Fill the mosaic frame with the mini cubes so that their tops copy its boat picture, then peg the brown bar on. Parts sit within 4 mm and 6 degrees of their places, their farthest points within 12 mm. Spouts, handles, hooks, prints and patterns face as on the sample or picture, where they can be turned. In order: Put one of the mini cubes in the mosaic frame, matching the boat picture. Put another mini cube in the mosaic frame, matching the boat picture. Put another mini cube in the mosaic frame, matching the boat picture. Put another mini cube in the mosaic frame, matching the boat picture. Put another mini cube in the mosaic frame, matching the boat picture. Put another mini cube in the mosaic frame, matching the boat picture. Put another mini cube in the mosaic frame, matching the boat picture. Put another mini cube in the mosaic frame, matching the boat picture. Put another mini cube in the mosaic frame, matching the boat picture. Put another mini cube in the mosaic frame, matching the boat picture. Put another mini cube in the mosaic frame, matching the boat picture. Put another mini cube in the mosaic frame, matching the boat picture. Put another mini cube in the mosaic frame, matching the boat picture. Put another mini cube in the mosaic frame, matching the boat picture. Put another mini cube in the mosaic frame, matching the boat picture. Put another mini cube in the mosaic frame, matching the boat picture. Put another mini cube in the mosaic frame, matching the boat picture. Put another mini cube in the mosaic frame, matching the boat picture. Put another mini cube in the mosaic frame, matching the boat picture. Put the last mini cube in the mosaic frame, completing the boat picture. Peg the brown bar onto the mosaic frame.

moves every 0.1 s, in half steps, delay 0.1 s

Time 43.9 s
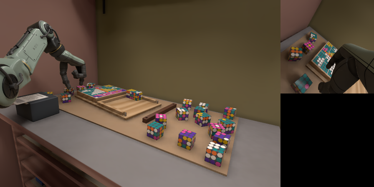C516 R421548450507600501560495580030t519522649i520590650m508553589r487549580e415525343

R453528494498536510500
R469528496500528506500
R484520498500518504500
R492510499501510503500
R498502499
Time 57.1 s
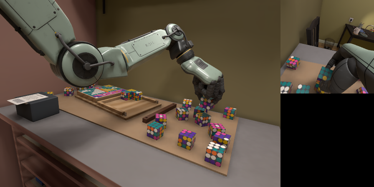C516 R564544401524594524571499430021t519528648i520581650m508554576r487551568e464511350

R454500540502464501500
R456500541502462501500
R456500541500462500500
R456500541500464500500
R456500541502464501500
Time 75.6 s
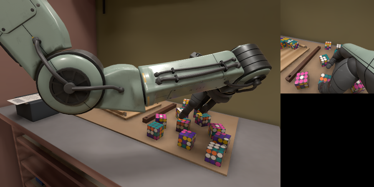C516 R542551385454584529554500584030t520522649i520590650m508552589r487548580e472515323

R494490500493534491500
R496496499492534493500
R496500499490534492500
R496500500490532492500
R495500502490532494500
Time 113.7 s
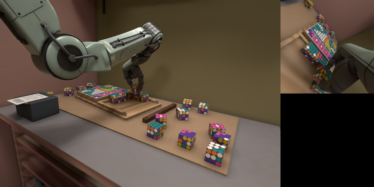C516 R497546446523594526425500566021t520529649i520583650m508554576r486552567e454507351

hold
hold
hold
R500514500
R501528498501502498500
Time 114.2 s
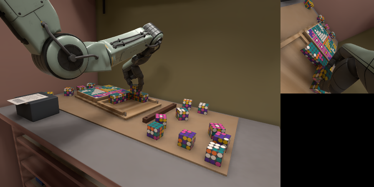C516 R497546446523594526425500566021t520529649i520583650m508554576r486552567e454507351

R501536498t502513498
R500534500
R500530500
R502526501t501509498i501491498
R501520503t500503499i500497499
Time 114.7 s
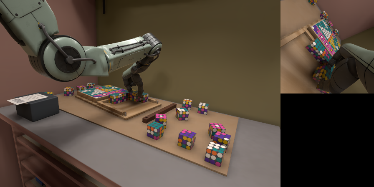C516 R497556446523594526425500567020t521529649i520583650m508554576r486552567e453508350

R501512503t500499500i500501500
R501506503
Rt500499500
Rt500499500i500501500
R501500498502500501500t500497500i500503500
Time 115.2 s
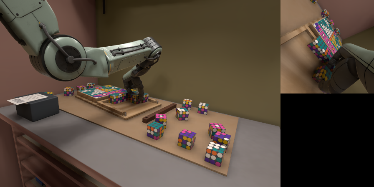C516 R497558447523594526425500567024t520527649i520585650m508554576r486552567e454508350

R503496497511498511500t500494500i500505500m500499504r500498504
R504492495519498523500t499496500m500500507r500499506
R507492494523498528500m500500507r501499506
R507496494525500529500i499500500m499500507r501499506
R503498497526500527500m499499506r500499505
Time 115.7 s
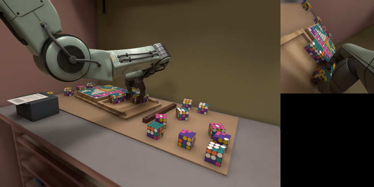C516 R498557446507592540426478564031t520522649i520590650m508554583r486550573e457508348

R497500501523500524500m500499505r500498505
R487500510513500516500m500500502
R478500517m500500501
R477500521
R478500517m500500501
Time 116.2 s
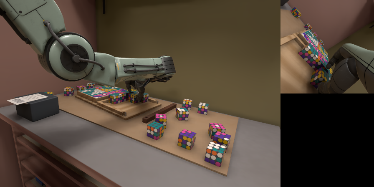C516 R494556449494586551431459560030t520522649i519590650m508553589r487548579e459507347

R485500511
R491500507
hold
hold
hold
R501494498498500495500t500501499
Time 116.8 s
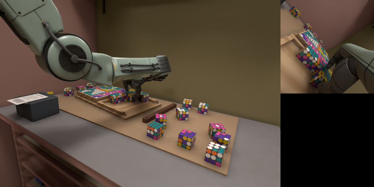C516 R491556451494586551431459560030t520522649i519590650m508552589r487548579e458507348

R503486499491500490500
R500474500485500483500t500501500
R495464502482498480500
R482466502485492488500
R470476501491482496500
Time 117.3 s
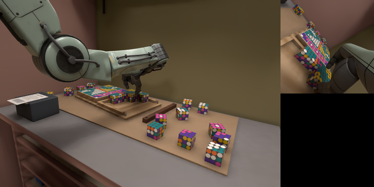C516 R492551451504590543427474563029t520523649i519590650m508552589r487548579e455508349

R448488501491474501500
R431496501489472500500
R412500500487470499500
R401500500487470499500
R397500500489470500500
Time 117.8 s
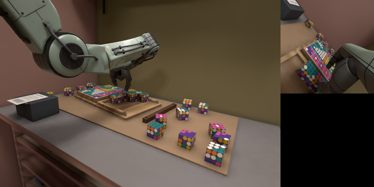C516 R476548451498594534414481547029t520523649i519590650m508552589r487548579e453507354

R397500500490470498500t500499500
R397498500490470498500
R397498500488470497500
R397498500488470497500
R397500500491470496500
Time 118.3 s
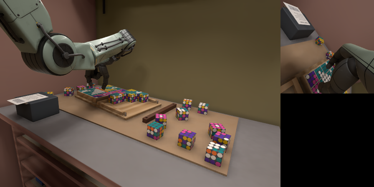C516 R447548450492597522403487522030t520522649i519590650m508552589r487548579e444507360

R397500500491472496500
R395498499491472496500
R395498499491472496500
R397500500491472494500
R395500499491472494500
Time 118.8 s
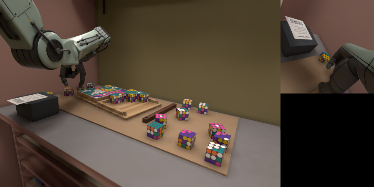C516 R418548450493599511400493496030t520522649i519590650m508552589r487548579e432505367

R397504500492472493500
R412516500492470493500
R431528501492472493500
R454526501495480496500
R474518500497486497500
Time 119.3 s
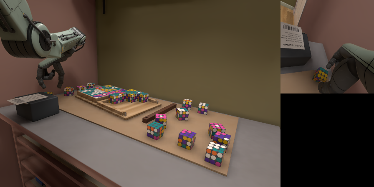C516 R393552449499600502405499469030t520522649i519590650m508552589r487548579e420498377

R489510500
R496502499500498500500
hold
hold
R502508501
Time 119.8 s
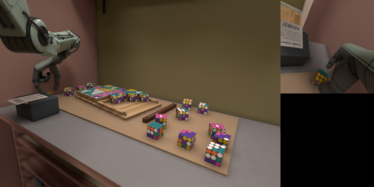C516 R389554449500600500407500463030t520522649i519590650m508552589r487548579e417496380

R500516500
R500522500
R500526500t500502500i500499500
R500522500t500505500i500495500
R500516500
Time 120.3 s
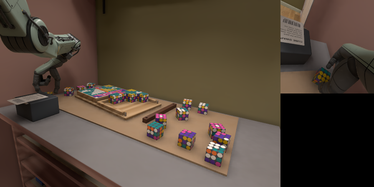C516 R389559449500600500407500463029t520523649i519590650m508552589r487548579e417496380

R500508500t500504500i500496500
R500504500t500504500i501496500
Rt500499500i500499500
Rt500504499i500495499m500500499r500500499
Rt501509498i501491498m500500496r500500497
Rt501512498i502488498r500500496
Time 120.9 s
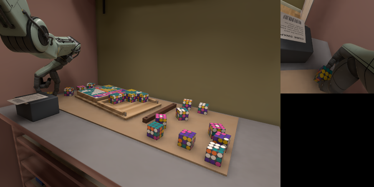C516 R389561449500600500407500463022t520528649i520584650m508552589r487548579e417496380

R500498500m500500496r500500496
R500492500t500512498i501488498m500500496r500500497
R500484500m500500496r500500497
R500472500m500500496r500501497
R501462498t501512497m500500496r500501497
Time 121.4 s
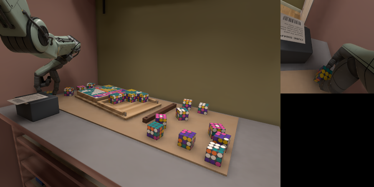C516 R389560449500600500407500463020t519529649i520583650m508553582r487548573e417496380

R500454500m500500496r500501497
R500452500500502500500
R504452500500510500500m500501498r500501498
R513458499500522500500
R520474497500532500500
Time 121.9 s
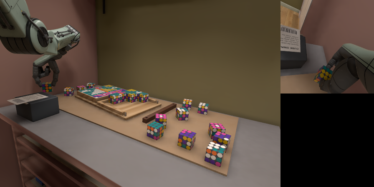C516 R389547449500600501406501466020t519529648i520583650m508553577r487550569e418497379

R527490498497536501500t501512498m500501499r500502499
R531498497497536501500
R538500498500538500500
R538502496500538500500
R538500496500538500500
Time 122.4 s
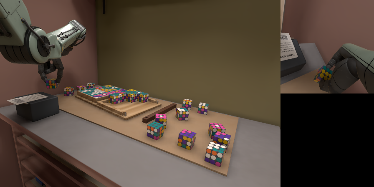C516 R397544449500600500400500499021t519529649i520583650m508555576r487552568e422504370

R536500497500538500500
R538500498500536500500
R538500498501536498500
R536500497501538498500
R536500497500538500500
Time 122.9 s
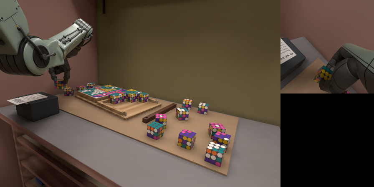C516 R407544448500600500406500534021t519529649i520583650m508555576r487552568e426509360

R538500496500536500500
R538502496500536500500
R538500498501538498500
R536500497501538498500
R536500497500538500500
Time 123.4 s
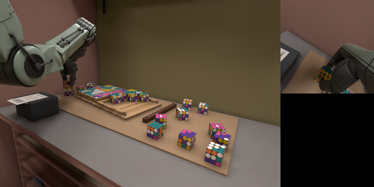C516 R418544447500600500425500566021t519529649i520583650m508555576r487552568e427514351

R538500498500538500500
R538500498501536498500
R536500497501536498500
R536500497500538500500
R538500498500538500500
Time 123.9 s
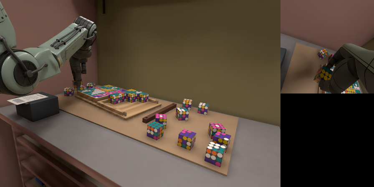C516 R428544446500600500453500588021t519529649i520583650m508555576r487552568e427517344

R538500498501538498500
R536500497501536498500
R536500495501536498500
R538498498501538498500
R536500497500538500500
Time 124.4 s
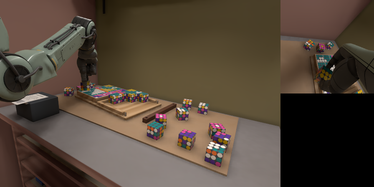C516 R438544445500600500487500599021t519529649i520583650m508555576r487552568e426518339

R536500497500538500500
R538500498498538499500
R538500498499536497500
R538500498501536498500
R536500497501538498500
